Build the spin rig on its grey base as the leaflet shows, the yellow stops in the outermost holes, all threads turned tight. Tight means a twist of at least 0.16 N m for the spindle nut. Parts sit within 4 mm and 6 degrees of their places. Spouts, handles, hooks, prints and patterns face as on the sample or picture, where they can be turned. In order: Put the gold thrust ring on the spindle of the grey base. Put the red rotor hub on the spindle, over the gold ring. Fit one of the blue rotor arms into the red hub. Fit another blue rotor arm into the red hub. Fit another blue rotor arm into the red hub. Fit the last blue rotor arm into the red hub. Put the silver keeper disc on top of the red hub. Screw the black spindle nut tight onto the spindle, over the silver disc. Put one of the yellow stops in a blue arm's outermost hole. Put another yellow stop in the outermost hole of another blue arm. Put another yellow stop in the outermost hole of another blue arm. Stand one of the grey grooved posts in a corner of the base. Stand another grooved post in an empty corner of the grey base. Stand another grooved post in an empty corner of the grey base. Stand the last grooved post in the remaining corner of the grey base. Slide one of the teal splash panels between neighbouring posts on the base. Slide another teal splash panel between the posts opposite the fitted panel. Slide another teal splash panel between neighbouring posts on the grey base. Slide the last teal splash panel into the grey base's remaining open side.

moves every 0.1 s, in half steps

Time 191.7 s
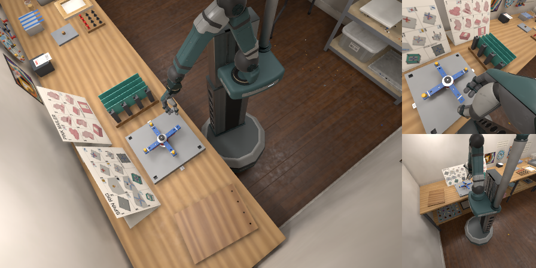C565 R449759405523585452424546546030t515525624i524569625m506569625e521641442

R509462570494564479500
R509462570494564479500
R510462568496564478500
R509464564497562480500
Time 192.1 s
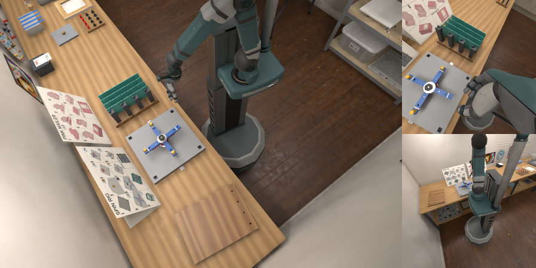C565 R451750419509580441462558572030t515525624i524569625m506569625e529639447

R509466556498556484500
R508474544499542488500
R504484530499526490500
R500492515500514494500
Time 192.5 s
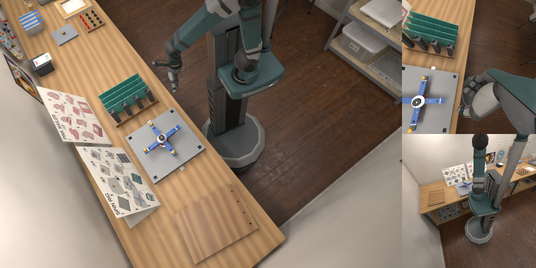C565 R452745428497579439493561579030t515525624i524569625m506569625e534638449

hold
hold
hold
hold
B500500499
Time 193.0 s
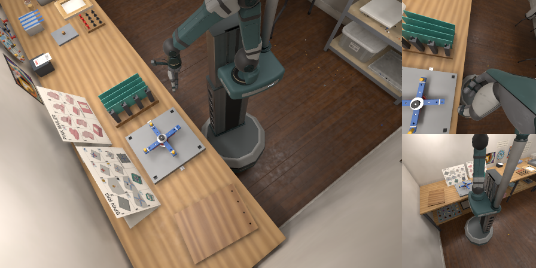C565 R452744429496579439495561579030t515525624i524569625m506569625e534638449

B500500497
B500500492
B500500485
B500500479
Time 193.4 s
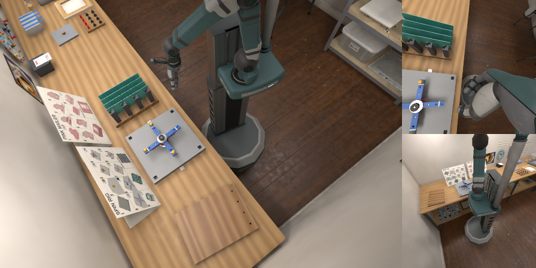C565 R451744431494579439497561579030t515525624i524569625m506569625e533638449

B500500473
B500500468
R501500502 B500500462
B500500457
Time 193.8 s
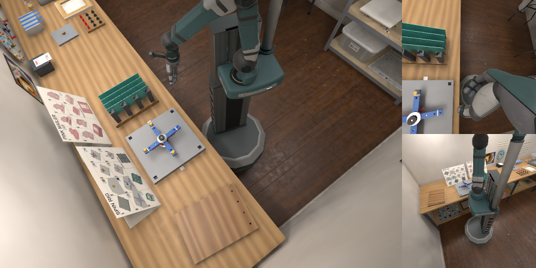C565 R448744440488579440506561579030t515525624i524569625m506569625e532638449

B500500452
B500500448
B500500443
B500500438
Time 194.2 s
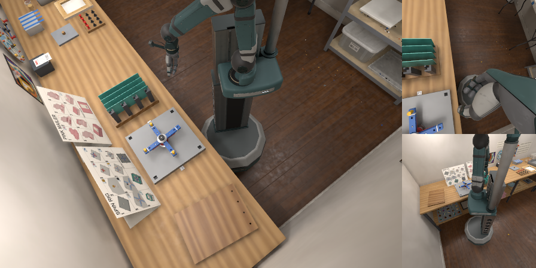C565 R446744453480579442517561578030t515525624i524569625m506569625e530638449

B500500434
B500500431
B500500428
B500500424
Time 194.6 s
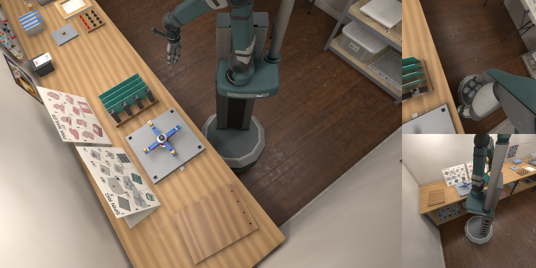C565 R446744471469579448532561573030t515525624i524569625m506569625e527638451

B500500421
B500500419
R501500502 B500500418
B500500416
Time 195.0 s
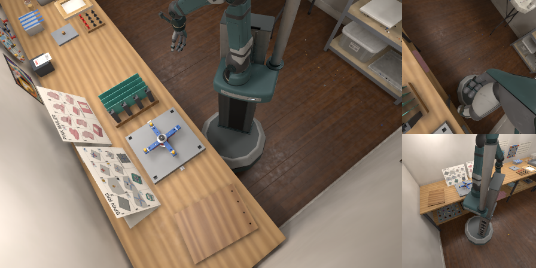C565 R451744495455579458551561561030t515525624i524569625m506569625e524638453

B499500415
B499500415
B500500414
B500500414
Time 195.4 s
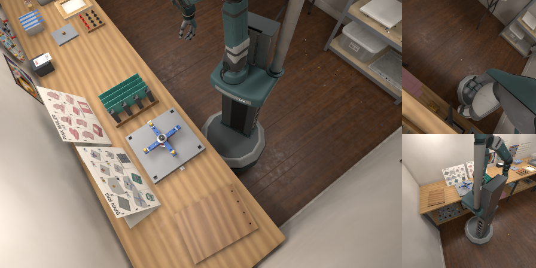C565 R462744516446579471565561546030t515525624i524569625m506569625e522638456

B500500415
B500500417
B500500418
B500500420
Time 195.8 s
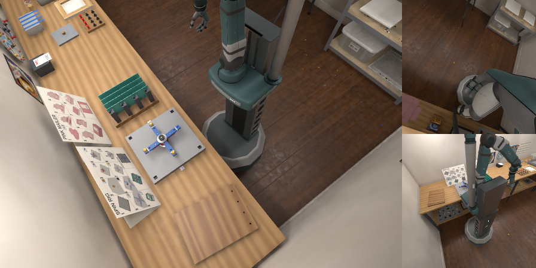C565 R478744532441579486574561528030t515525624i524569625m506569625e520638459

B500500422
B500500425
B500500428
B500500432
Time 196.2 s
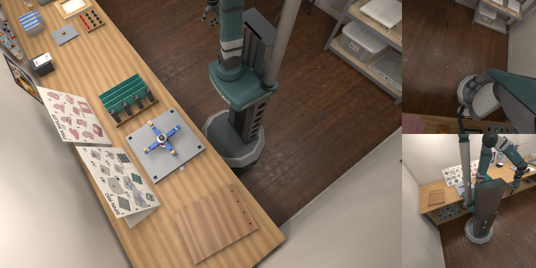C565 R495744543439579499579561511030t515525624i524569625m506569625e520638463

R498500501 B500500436
B500500440
B500500444
B500500449
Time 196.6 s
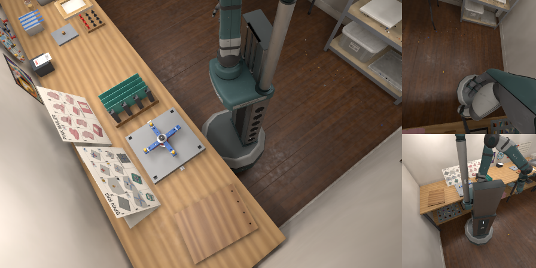C565 R509744549440579510579561496030t515525624i524569625m506569625e520638465

B500500454
B500500459
B500500464
B500500470
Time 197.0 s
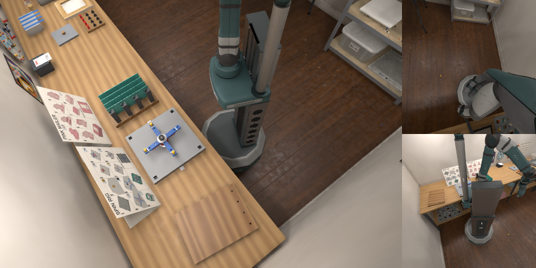C565 R520744551442579517578561487030t515525624i524569625m506569625e520638467

B500500476
B500500482
R498500499 B500500487
B500500493
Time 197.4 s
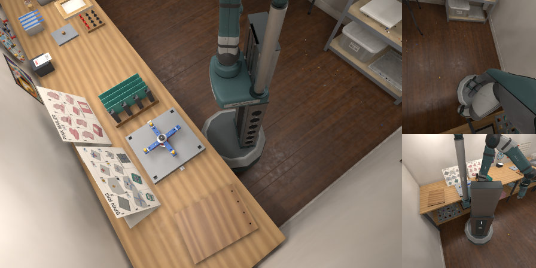C565 R524744552442579520578561483030t515525624i524569625m506569625e520638468

hold
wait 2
Rt500499501i500501501m500499500
Rt500492501i499511502m499492496
Rt500479502i497524502m499481479
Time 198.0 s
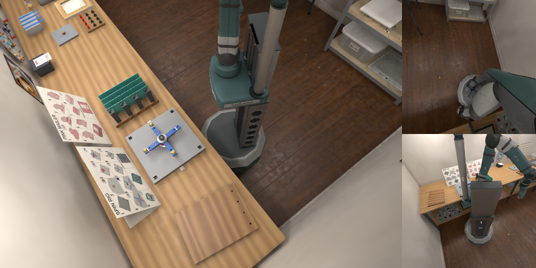C565 R524744552443579520578561483032t515522625i524573626m506567624e520638468

Rt500470499i494529499m500476461
Rt500472497i493524496m501485459
Rm501495476
Rm501498491
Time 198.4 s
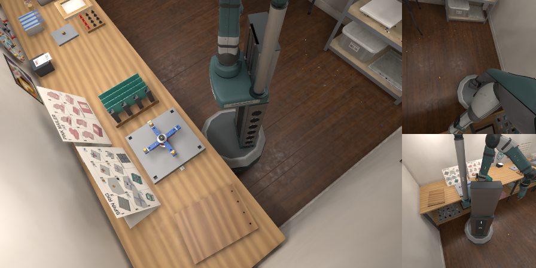C565 R524744552443579520578561483070t515489623i516605624m506544578e520638468

Rm500500495
hold
R501506504502496499500t500511501i499489501
R501516510504488499500
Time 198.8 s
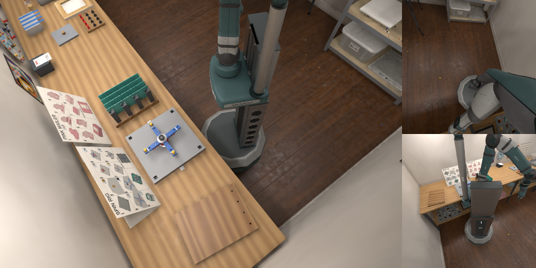C565 R524745552442579520578561485062t515494624i515598625m506544574e521638468

R500532523507476496500t500514501i500487501
R499550534513462494500t500512500i500487500
R500564546518450491500t500512500i500487500
R498576554519440487500t500512500i500489500
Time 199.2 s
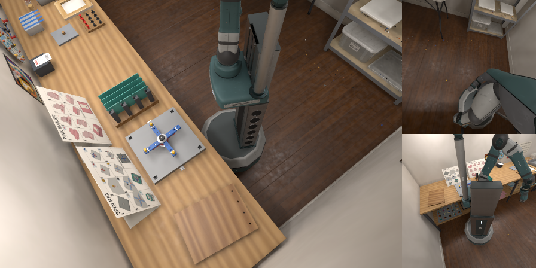C565 R524757560442581509581556517039t515509624i515582625m506544574e522640479

R497584559521434484500t500511500i500488500
R497586559521432480500t500510500i500488500
R497584557523432477500t500509500i500495500
R497582557522434475500t500499500
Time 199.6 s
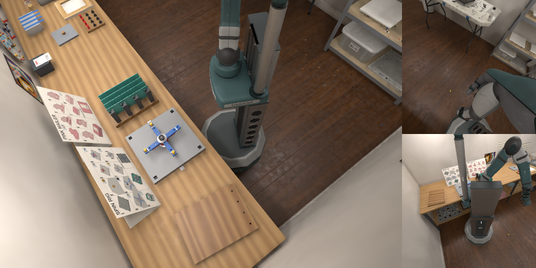C565 R523774571452587496570542558022t515520625i515571625m506544574e524647499

R494584555522434473500t501504499i501493499m500500499
R492584556521434471500t500503500i500497500m500500501
R492582556521436470500t500508499i500494499m500500499
R494582553522438467500t499502500i499501500m500500501
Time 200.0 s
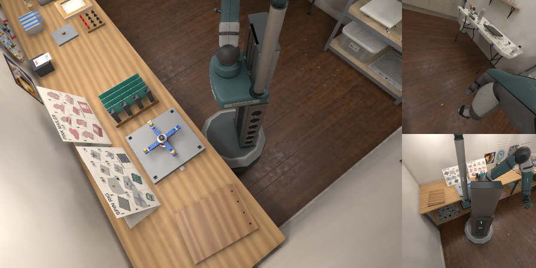C565 R523794584479597491535516592015t515525624i516567625m506543574e524659517

R493584552522438465500
R491584552521440461500t500499500
R491586552522440459500
R491586550524442458500
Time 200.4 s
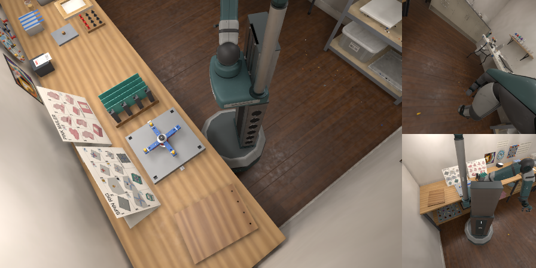C565 R522813596509600504492497600016t515525624i515569625m506543575e523676532

R491586550523444456500
R491586550523446454500
R491590550522448453500
R493590550524450450500
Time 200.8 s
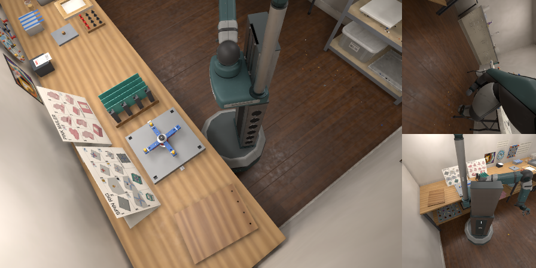C565 R521831607536589528452492587016t515525624i515569625m506543575e520698542

R494584545522454451500
R493576541521462455500
R492562533517470464500
R496542522512480474500
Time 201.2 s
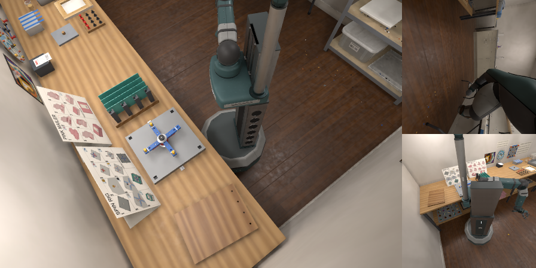C565 R521846616550570550430499571016t515525624i515569625m506543575e518720546

R497522513508488485500
R497508505
R498502501
R498500501500500500500
R500500500
R500502500
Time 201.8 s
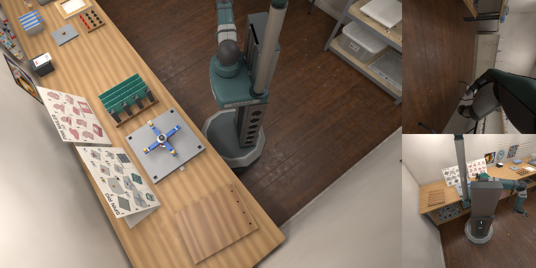C565 R521848618552566554427501569016t515525624i515569625m506543575e517725546

R500506500e500506500
R500512500e500512500
R500518500e500518500
R500526500e500526500
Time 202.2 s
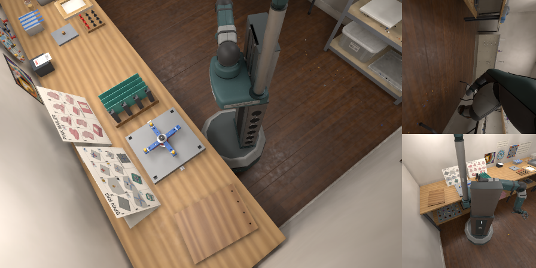C565 R521850618552566554427501569016t515525624i515569625m506543575e517728546

R500532500e500532500
R500538500e500538500
R500542500e500542500
R500548500e500548500
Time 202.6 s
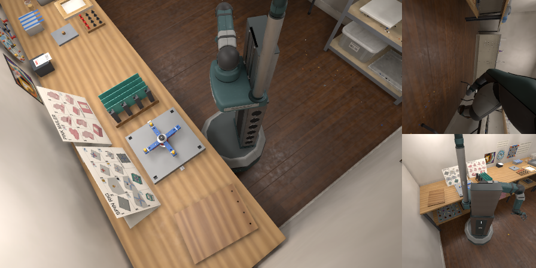C565 R521859618552566554427501569016t515525624i515569625m506543575e517736546

R500548500e500548500
R499548498e500548500
R500546500e500546500
R500544500e500544500
